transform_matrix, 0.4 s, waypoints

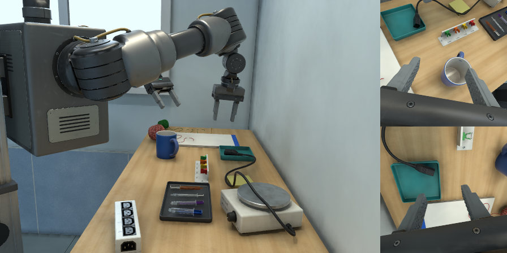R 656 -120 166, 0 13 -99, -80 59 8, 57. L 560 78 198, 2 -71 -71, -100 -3 0, 76. Base. Camera -258 -818 407, 70 67 -24, 70 -72 4
right matrix: -0.599 -0.801 -0.003 0.656 -0.794 0.593 0.132 -0.120 -0.104 0.082 -0.991 0.166; gripper: 0.057
left matrix: 0.020 -1.000 0.020 0.560 -0.705 -0.028 -0.709 0.078 0.709 0.000 -0.705 0.198; gripper: 0.076
base: 0.000 0.000 0.000

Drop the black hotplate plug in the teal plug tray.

done
